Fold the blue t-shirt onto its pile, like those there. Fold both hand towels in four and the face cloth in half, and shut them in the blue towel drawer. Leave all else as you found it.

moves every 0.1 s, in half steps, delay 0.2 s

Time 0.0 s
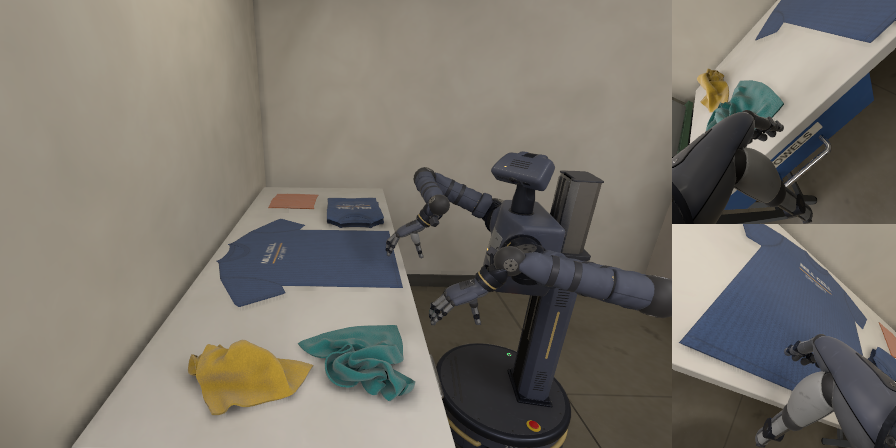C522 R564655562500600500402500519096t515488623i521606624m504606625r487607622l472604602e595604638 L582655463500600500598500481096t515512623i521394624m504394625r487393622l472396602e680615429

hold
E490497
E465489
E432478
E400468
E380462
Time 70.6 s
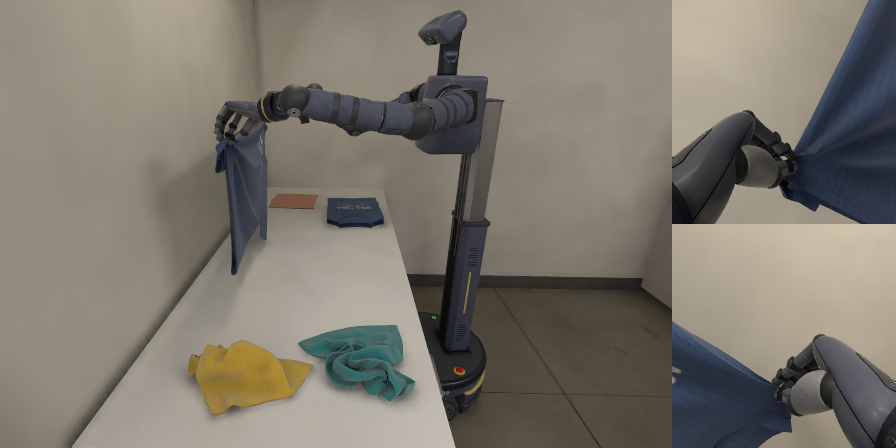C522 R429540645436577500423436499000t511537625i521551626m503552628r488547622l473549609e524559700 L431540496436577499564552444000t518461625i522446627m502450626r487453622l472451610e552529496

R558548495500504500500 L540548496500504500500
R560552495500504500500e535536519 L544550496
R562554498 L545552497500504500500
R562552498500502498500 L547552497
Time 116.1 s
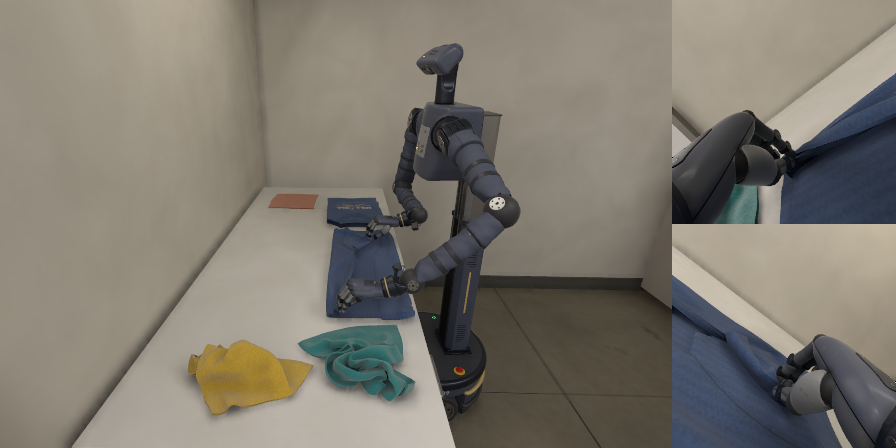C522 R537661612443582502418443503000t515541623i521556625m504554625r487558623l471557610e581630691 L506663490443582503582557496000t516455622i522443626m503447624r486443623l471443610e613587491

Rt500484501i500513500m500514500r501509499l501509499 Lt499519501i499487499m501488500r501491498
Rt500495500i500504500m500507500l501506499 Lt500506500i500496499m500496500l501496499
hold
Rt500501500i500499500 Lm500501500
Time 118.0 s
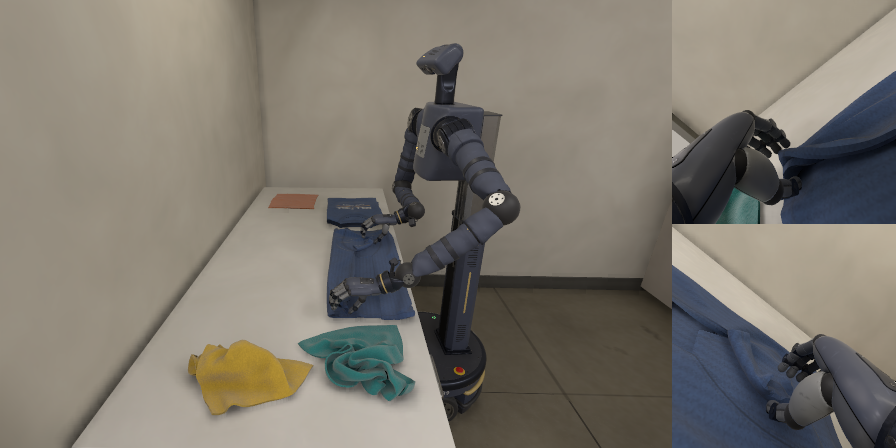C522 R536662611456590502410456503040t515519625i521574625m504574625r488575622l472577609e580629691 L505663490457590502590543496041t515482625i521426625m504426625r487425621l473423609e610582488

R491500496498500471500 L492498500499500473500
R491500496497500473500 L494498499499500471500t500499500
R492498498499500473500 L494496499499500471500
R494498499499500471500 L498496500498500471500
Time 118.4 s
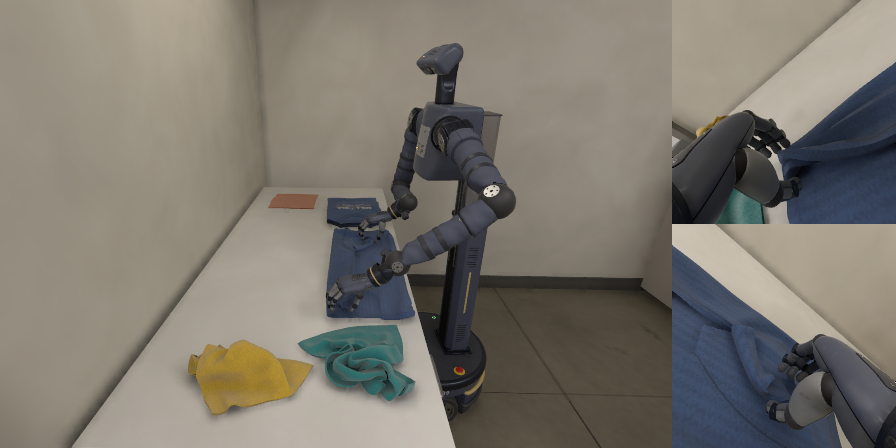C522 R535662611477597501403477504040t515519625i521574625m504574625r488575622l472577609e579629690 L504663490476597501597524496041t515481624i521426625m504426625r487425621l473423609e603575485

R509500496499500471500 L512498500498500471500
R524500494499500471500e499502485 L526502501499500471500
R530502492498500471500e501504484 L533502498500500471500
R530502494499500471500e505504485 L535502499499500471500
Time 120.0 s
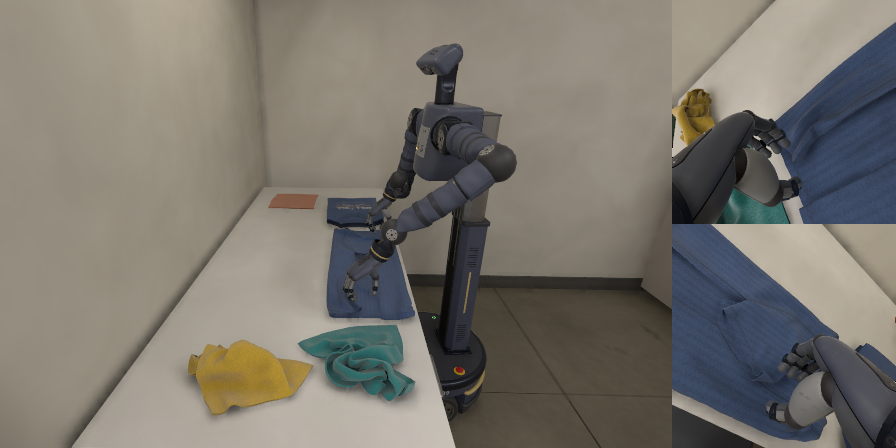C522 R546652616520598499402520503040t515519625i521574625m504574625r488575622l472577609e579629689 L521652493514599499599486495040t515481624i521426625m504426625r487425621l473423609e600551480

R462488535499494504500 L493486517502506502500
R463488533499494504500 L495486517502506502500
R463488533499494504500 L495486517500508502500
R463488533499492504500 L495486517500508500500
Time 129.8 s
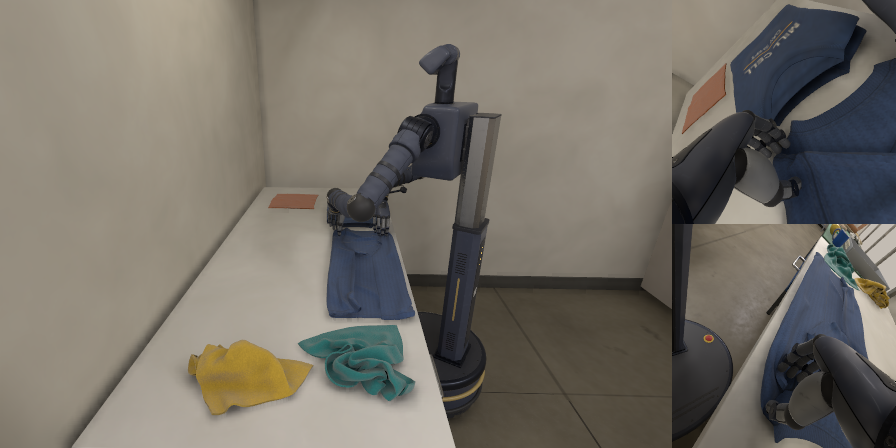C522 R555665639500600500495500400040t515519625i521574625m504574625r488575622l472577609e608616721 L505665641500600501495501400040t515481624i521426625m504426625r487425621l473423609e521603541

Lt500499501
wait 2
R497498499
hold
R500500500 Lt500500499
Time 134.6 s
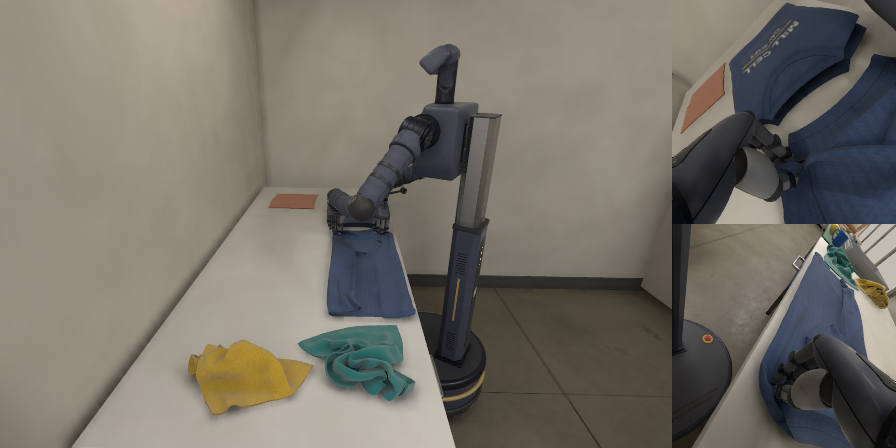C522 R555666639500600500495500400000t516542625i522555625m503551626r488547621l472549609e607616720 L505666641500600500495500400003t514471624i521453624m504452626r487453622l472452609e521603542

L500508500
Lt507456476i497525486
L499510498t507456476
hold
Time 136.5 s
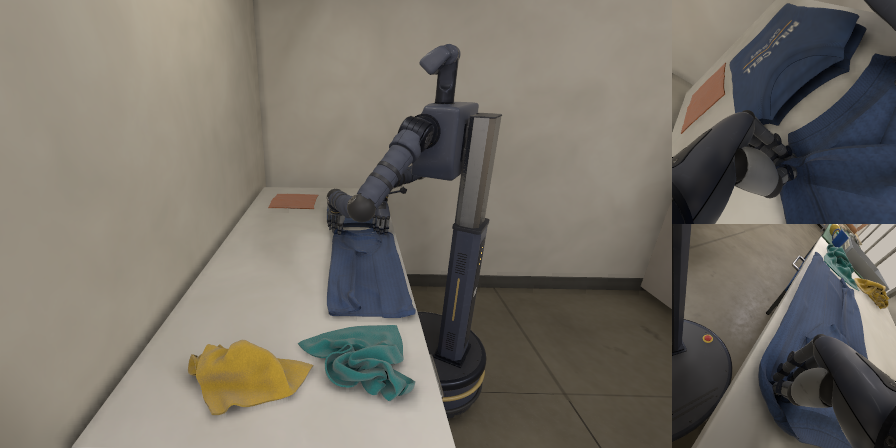C522 R555666639500600500495500400000t516544625i522556626m503549626r487547622l472549609e607616720 L505666641500600501495501400001t515467624i522451625m503451627r487453621l472452609e521603542

R498486501 L499486498502500499500
R497476499504500498500 L498476501
R497468499504500500500 L498470501504500500500
R498464501504500500500 L498464501506500499500
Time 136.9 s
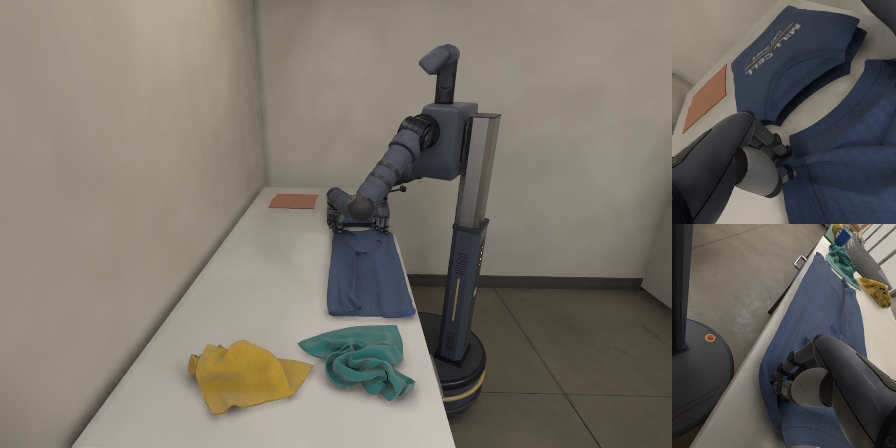C522 R555664639501600501496501400000t517545625i522557626m503549626r487547622l472549609e606615721 L505664641500600501495501400001t515467624i522451625m503451627r487453621l472452609e521602541

R498462501504500500500 L498460501506500499500
R496458502506500499500 L496458502504500500500
R495454502506500499500 L495454502506500499500
R495450502506500499500 L495450502506500499500
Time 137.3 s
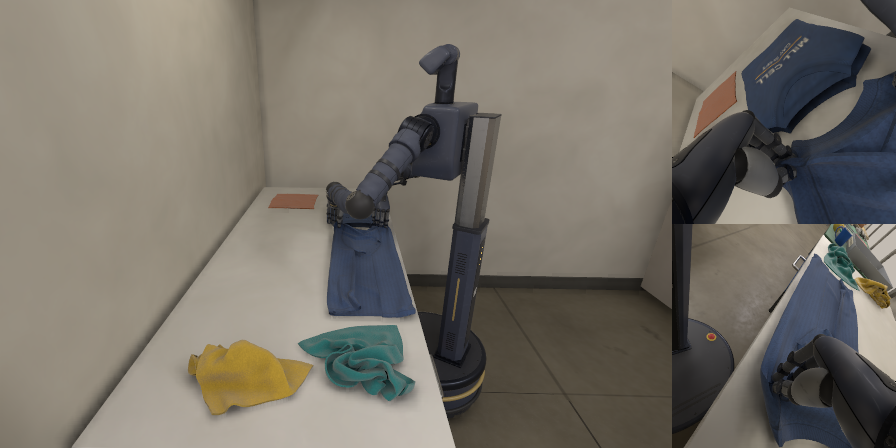C522 R554655640500600506496506400000t517545625i522557626m503549626r487547622l472549609e602613721 L504655641500600505495505400001t515467624i522451625m503451627r487453621l472452609e519598538

R496448506508500498500 L496448506506500499500
R495446509508500498500 L496446511506500499500
R493444514506500499500 L494444516508500498500
R494442520506500499500 L494442520508500498500
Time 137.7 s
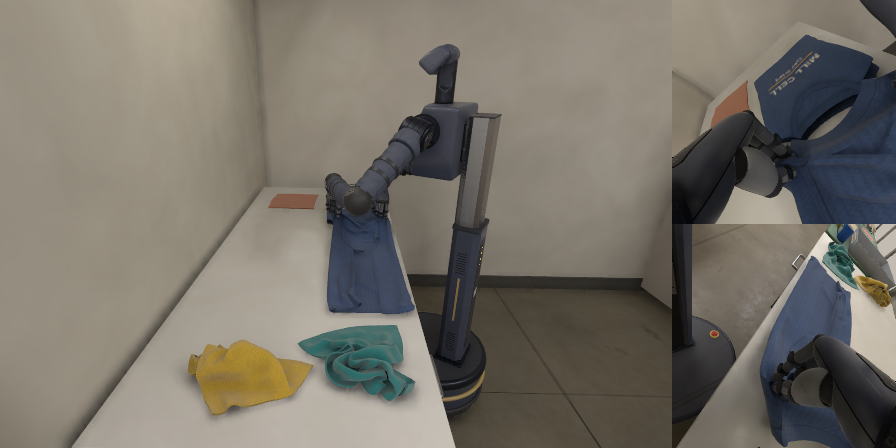C522 R553643641501599511496511401000t517545625i522557626m503549626r487547622l472549609e596609722 L503644643501599510495510401000t515466624i522451625m503451627r487453621l472452609e517595537

R494442525508500498500 L494442525506500499500
R494446525508500498500 L495444527507500501500
R494448525506500499500 L494448525506500499500
R494452525506500499500 L494452525506500499500
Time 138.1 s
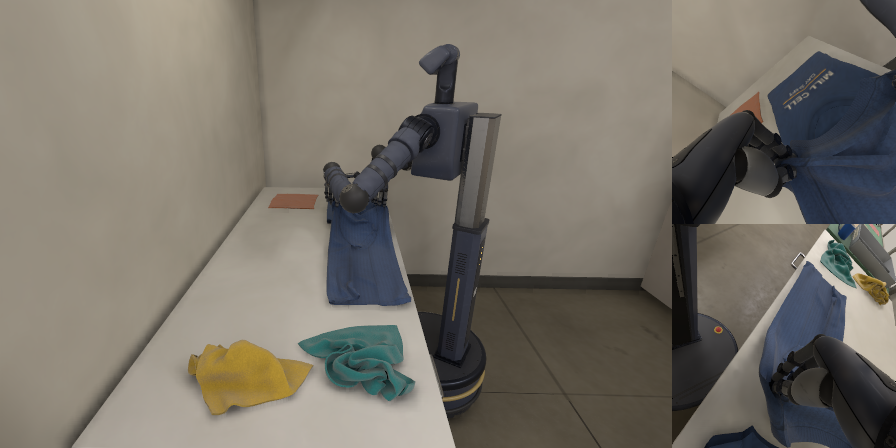C522 R552631646501599516496516401000t517545625i522557626m503549626r487547622l472549609e590603725 L502631648501599516495516401000t515466624i522451625m503451627r487453621l472452609e514593539

R495458522506500499500 L493456523506500499500
R495464518504500500500 L496464520504500500500
R496478511 L499480512
R499494503502500499500
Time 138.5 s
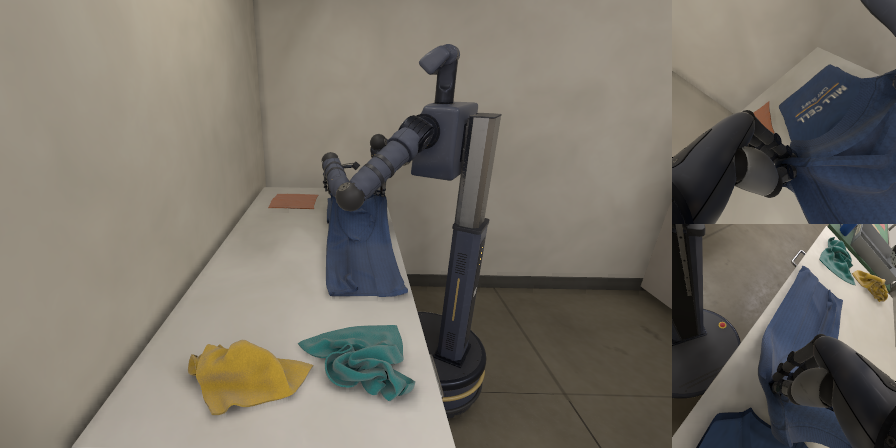C522 R550622651501598520496520402000t517545625i522557626m503549626r487547622l472549609e586598727 L501622653501598520496520402000t515466624i522451625m503451627r487453621l472452609e511593543

hold
hold
R500500500
hold
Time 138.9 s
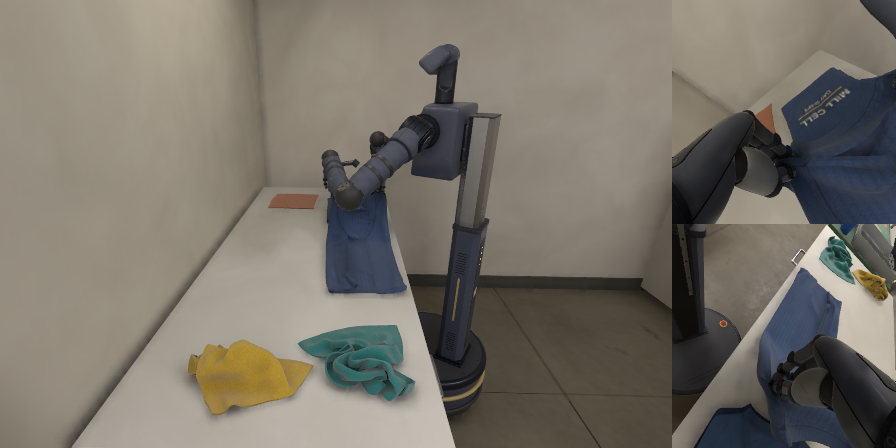C522 R550621651501598521496521402000t517545625i522557626m503549626r487547622l472549609e586597727 L501621653501598520495520402000t515466624i522451625m503451627r487453621l472452609e511593543

hold
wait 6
R500482504503500501500 L497480503502500499500
R497464508 L494462507506498499500
R496458511503500501500 L492456512
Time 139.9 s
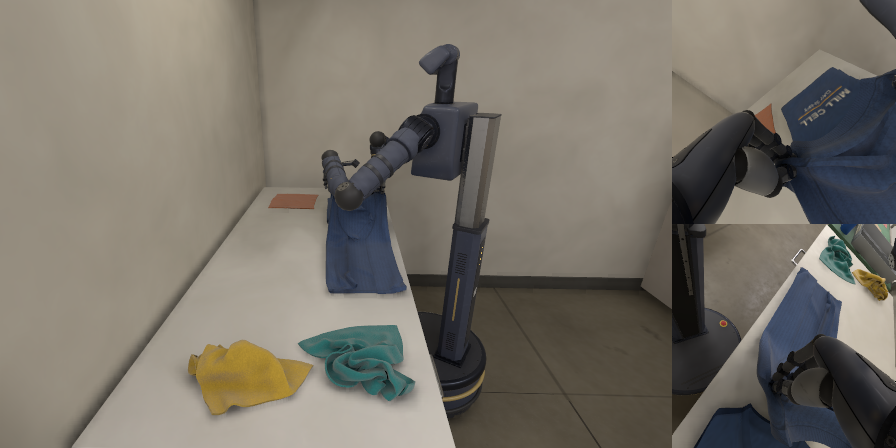C522 R550620652501598522496522402000t517545625i523558626m503549626r487547622l472549609e585597727 L500620653501598521496521402000t515466624i522451625m503451627r487453621l472452609e511593544

R495460513504500500500 L494458516504500500500
R493458519506500499500 L495458518506500499500
R492456521506500499500 L493456519506500499500
R494454520506500499500e480454514 L492452521506500499500
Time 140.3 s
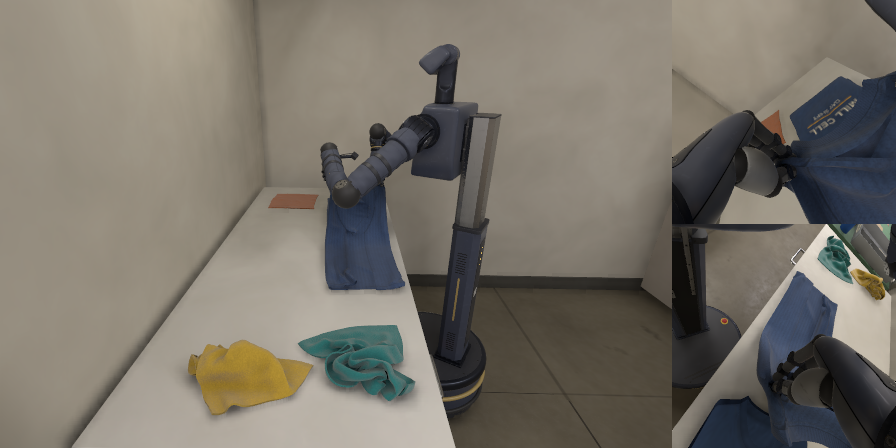C522 R549612654501597524496524403000t517545625i523558626m503549626r487547622l472549609e582593728 L499612656501597524496524403000t515466624i522451625m503451627r487453621l472452609e509592545

R495452522506500499500e481442522 L494452525506500499500
R495450527506500499500e487448519 L493450527504500500500
R494448529506500499500e490442522 L494448529506500499500
R493448534506500499500e495432527 L494448531507500501500
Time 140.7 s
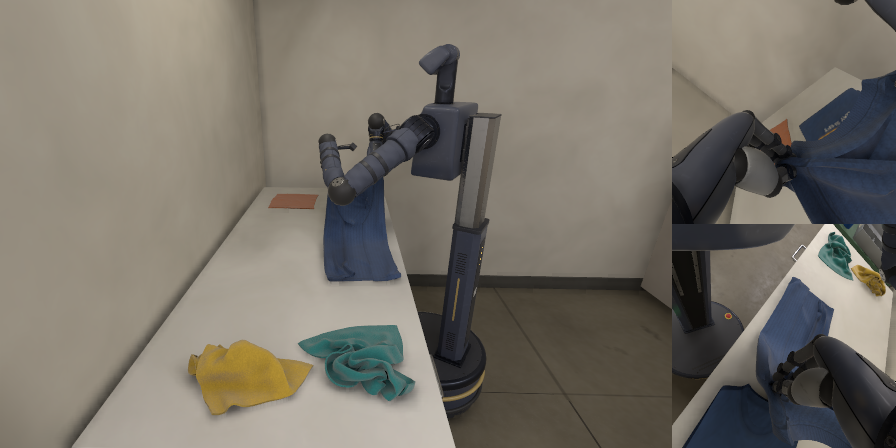C522 R548600660501596529496529404000t517545625i523558626m503549626r487547622l472549609e578581732 L497600662502596529496529404000t515466624i522450625m503451627r487453621l472452609e504591552

R494448536506500499500e498436525 L496448535507500501500
R497450537506500499500e505432526 L497448537506500499500
R498450538508500498500e506434523 L498448538508500498500
R498448543508500498500e513438525 L498448543509500500500
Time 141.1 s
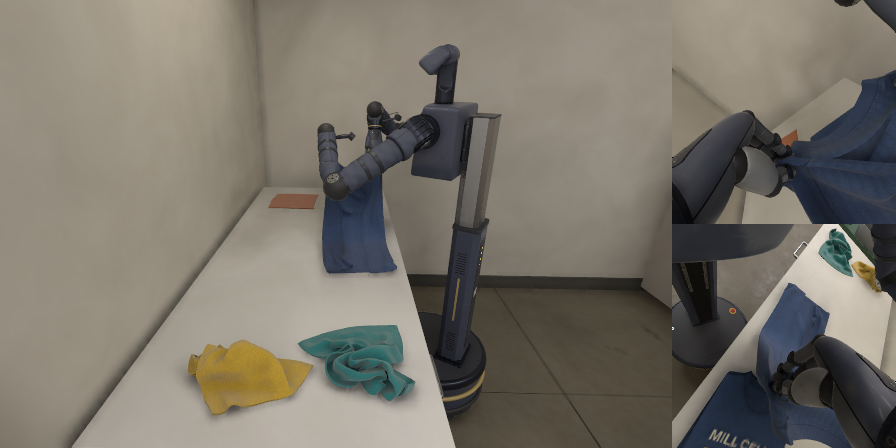C522 R546589667501594533496533406000t517546625i523558626m503549626r487547622l472549609e577566738 L496589669502594534496534406000t515466624i522450625m503450627r487453621l472452609e500590561

R498448545506500499500e521436526 L499448547507500501500
R498448549506500499500e525440526 L498446549507500501500
R500450553508500498500 L500450553509500500500
R501452555508500498500 L501452555508498498500
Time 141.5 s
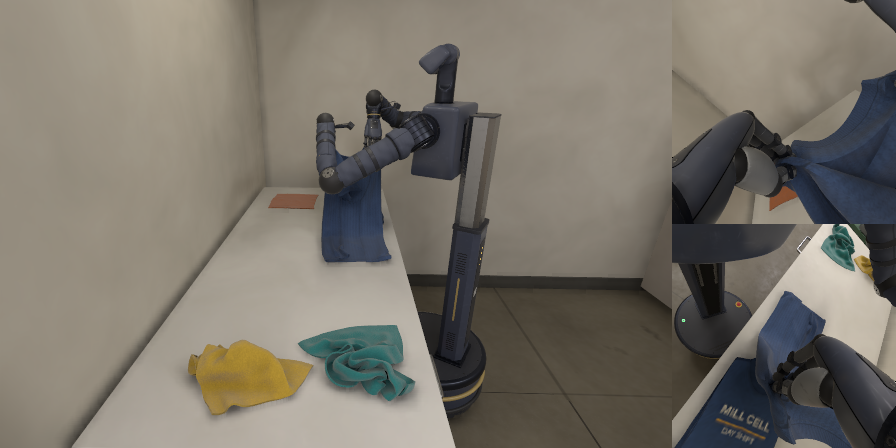C522 R546578677502592538496538408000t517546625i523558627m503549626r487547622l472549609e581553743 L496578679502592539496539408000t515465624i522450626m503450627r487453621l472452609e496587573

R500454557508500498500e539432524 L501454555506498499500
R502460556507500501500e546426523 L501460555507500501500
R503466556507500501500e542452520 L503466556507500501500
R503474554506500499500e535468515 L503472556507500501500
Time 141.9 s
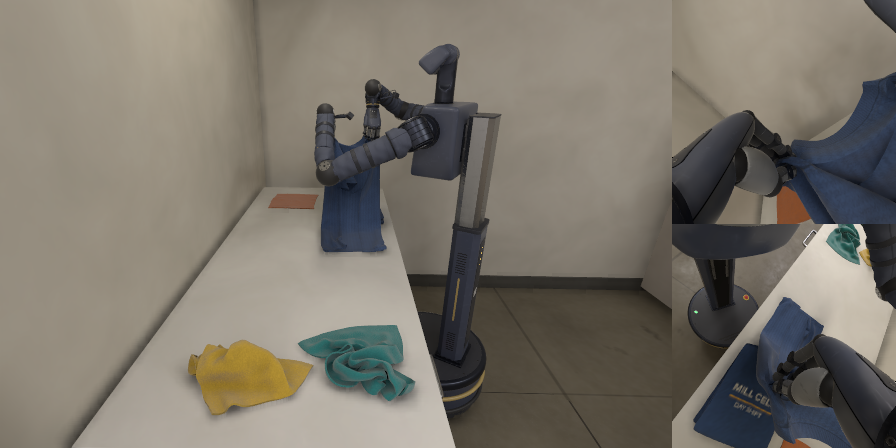C522 R546568690502590543496543410000t517546625i523558627m503549626r487547622l472549609e589541748 L496568691502590543496543410000t515465624i522450626m503450627r487453621l472452609e494583585

R501478555506500499500e534470513 L501476555506500499500
R502482552506500499500e532480512 L502482552506500499500
R503484549506500499500e534480513 L503484549
R505484548504500500500e535476510 L505486548504500500500
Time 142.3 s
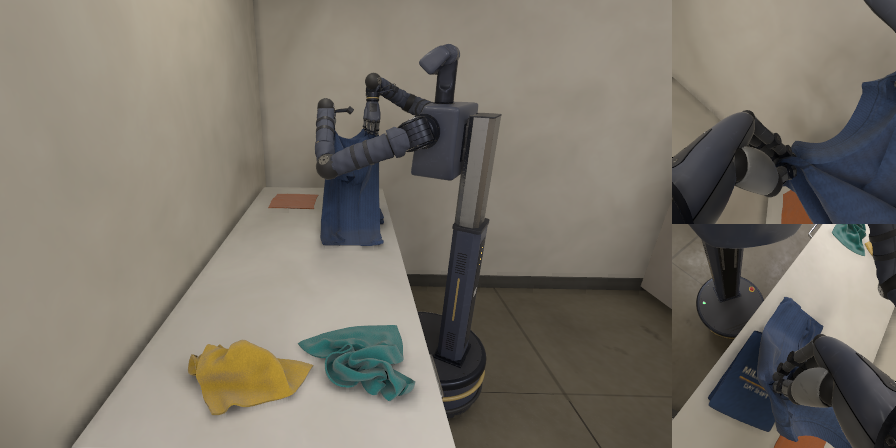C522 R546564700502588547496547412000t517546625i523558627m503549626r487547622l472549609e595536750 L496563702502588547496547412000t515465624i522450626m503450627r487453621l472452609e494581594

R504486547504500500500e533480509 L504484547507500501500
R503490545504500500500e529482506 L503488545
R502490543504500500500e528480505 L502490543504498500500
R503492540504500500500e524486504 L503492540504498500500
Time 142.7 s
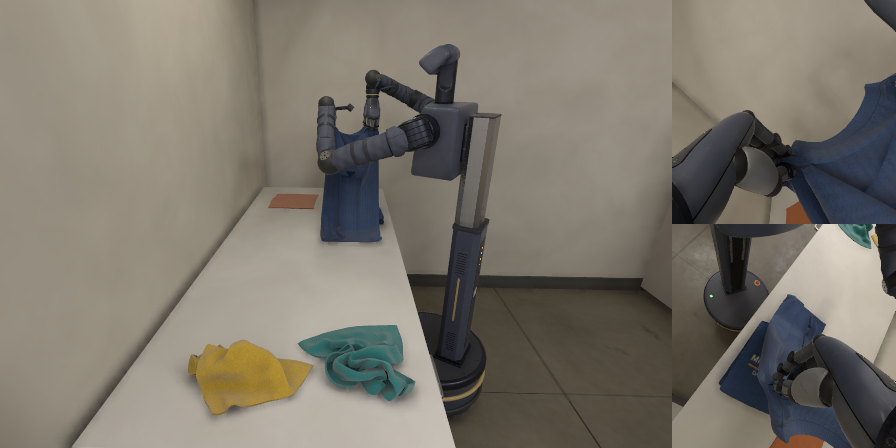C522 R547560712502587550497550413000t517546625i523558627m503549626r487547622l472549609e603531752 L497560714502587550496550413000t515465624i522450626m503450627r487453621l472452609e495578605

R502494539 L504494538504500500500
R503494536504500498500 L503494536
R504496533 L504496533502500499500t506457476
R503498531503500501500e517496503 L503496530504500500500
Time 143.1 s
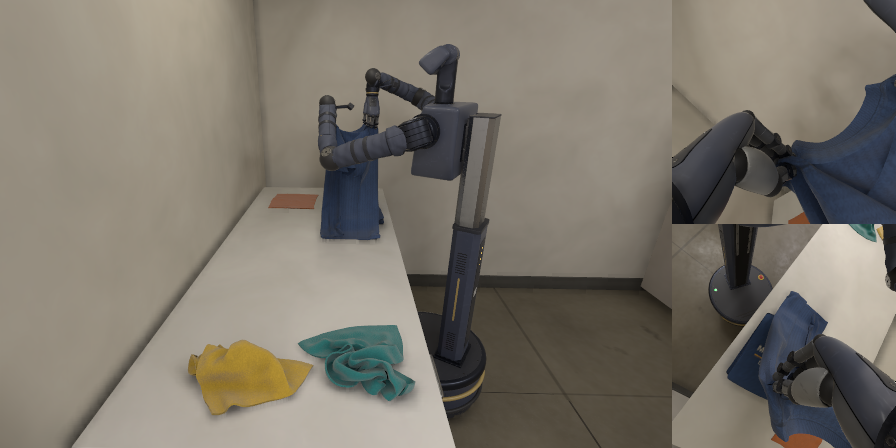C522 R548559721502585552497552415000t517546625i523558627m503549626r487547622l472549609e608529754 L497559722502585552496552415000t515465624i522450626m503450627r487453621l472452609e497576612

R504498527e519490502 L503500525
R502498514 L502500514
L502498504
hold
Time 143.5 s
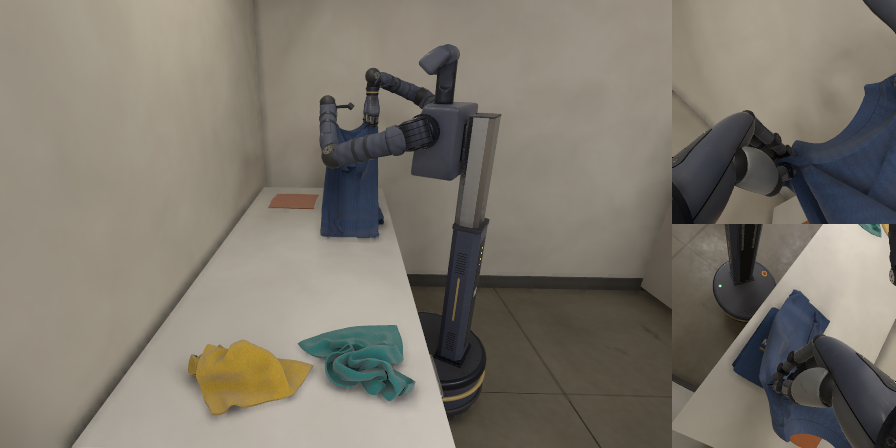C522 R548559726502585553497553415000t517546625i523558627m503549626r487547622l472549609e611528754 L498559728502585553496553416000t515465624i522450626m503450627r487453621l472452609e498575616

hold
hold
hold
hold
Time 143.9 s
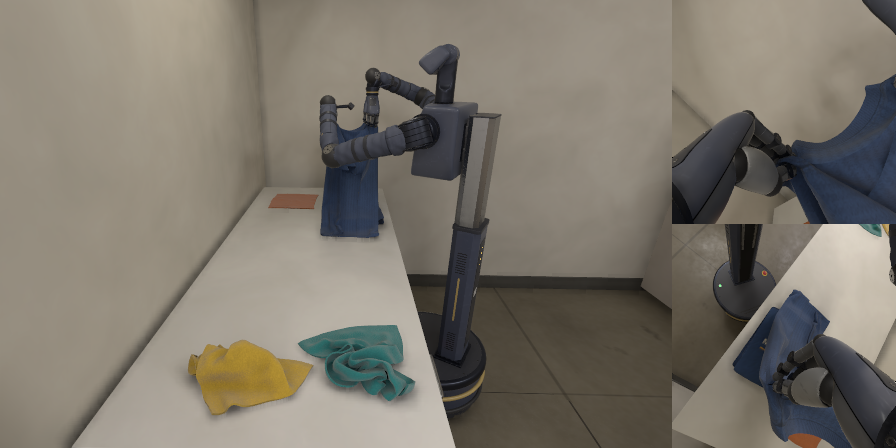C522 R548559726502585553497553415000t517546625i523558627m503549626r487547622l472549609e611528754 L498559728502584554496554416000t515465624i522450626m503450627r487453621l472452609e498575616

hold
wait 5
L500498500
R502490499e498490501 L500490500e500490500
R502472499e498474501 L502472499e500472500
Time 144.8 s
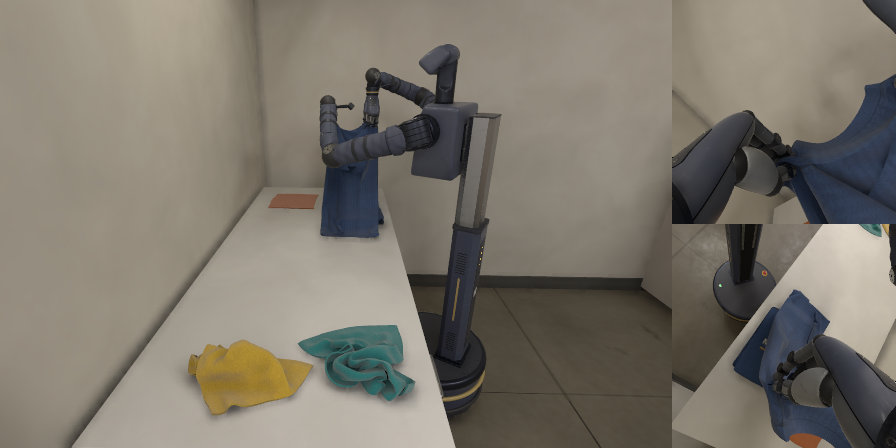C522 R548559726502585553497553415000t517546625i523558627m503549626r487547622l472549609e611528754 L498559728502584554496554416000t515465624i522450626m503450627r487453621l472452609e498575616

R500458500e499458498 L502456499e500458500
R501450497e497452499 L502450499e499452503
R501448497e497452499 L502450499e499452503
R500454500e500456500 L499454498e500456500
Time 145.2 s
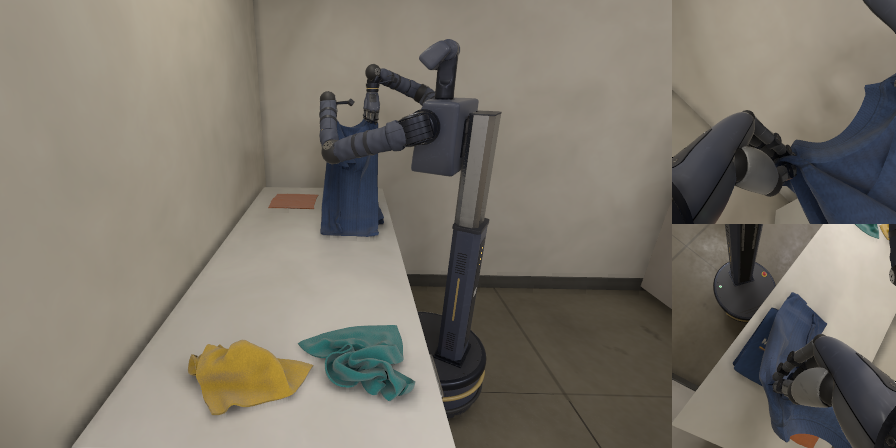C522 R548552726502585553497553415000t517546625i523558627m503549626r487547622l472549609e611521754 L498552728502584554496554416000t515465624i522450626m503450627r487453621l472452609e498568616

R501470502e501464502 L499468498e501464497
R500486500e500478500 L500486500
Re500496500
R500500500
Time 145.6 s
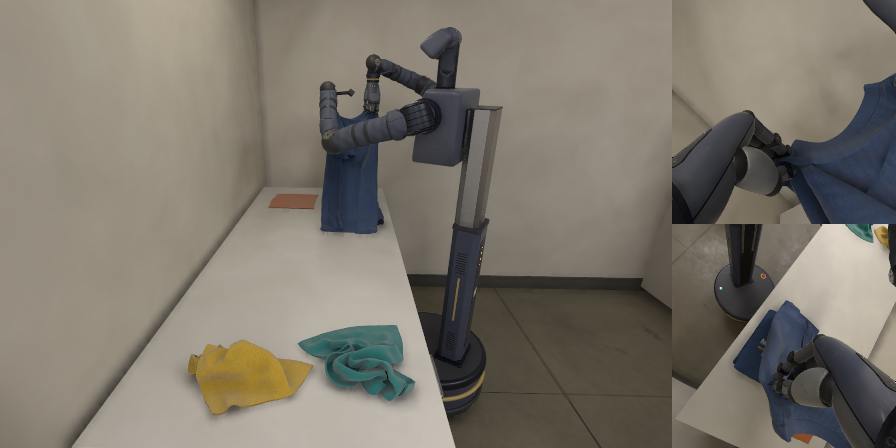C522 R548544726502585553497553415000t517546625i523558627m503549626r487547622l472549609e611513754 L498543728502584554496554416000t515465624i522450626m503450627r487453621l472452609e498560616

hold
hold
hold
hold
